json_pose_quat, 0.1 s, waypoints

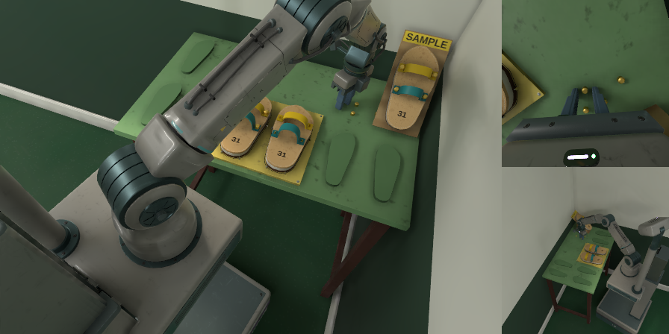R 673 -145 14, 0 0 -100, 95 -30 0, 26. Base. Camera -94 -294 700, 50 29 -82, 55 -84 3
{"arm": {"position": [0.673, -0.145, 0.014], "rotation": [0.000, -0.807, -0.590, -0.001], "gripper": 0.026}, "base": [0.000, 0.000, 0.000]}

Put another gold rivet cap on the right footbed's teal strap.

{"arm": {"rotation": [-0.002, -0.807, -0.591, -0.002], "gripper": 0.000}, "base": [0.000, 0.000, 0.001]}
